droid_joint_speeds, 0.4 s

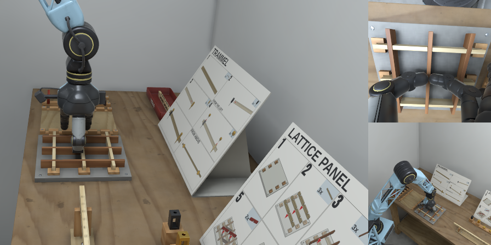R joints 55 31 23 122 -23 30 -88, 496 -318 20, 0 0 -100, 29 96 0, 0, tips 0 -15 158, 30 119 162, 0 9 160, -30 119 162. Torso joints 490. Camera 115 -1386 569, 51 78 -38, 86 -50 11

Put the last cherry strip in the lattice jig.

[0.00, 0.00, 0.00, 0.00, 0.00, 0.00, 0.00, 0.97, 0.000, -0.024, 0.009, 0.000, -0.013, 0.011, 0.000, 0.031, 0.014, 0.000, -0.011, 0.011, 0.000]
